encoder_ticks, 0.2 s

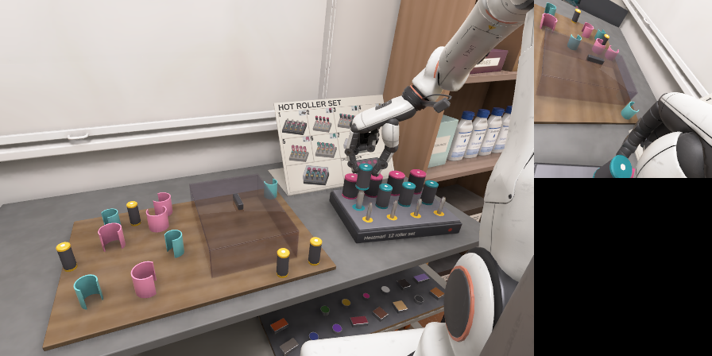R joints 23 21 98 20 78 -129, 596 -80 169, 0 0 -100, 43 90 0, 15, tips 21 41 176, 22 91 178, 9 64 89, -15 61 79, -31 59 72. Torso joints 531. Base. Camera -115 283 540, 87 -12 -47, -13 -99 2
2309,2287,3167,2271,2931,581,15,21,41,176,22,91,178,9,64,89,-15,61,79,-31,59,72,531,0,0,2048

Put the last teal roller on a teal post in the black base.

2310,2296,3175,2281,2916,574,0,22,55,173,24,78,174,9,63,89,-15,61,79,-30,59,73,531,0,0,2048
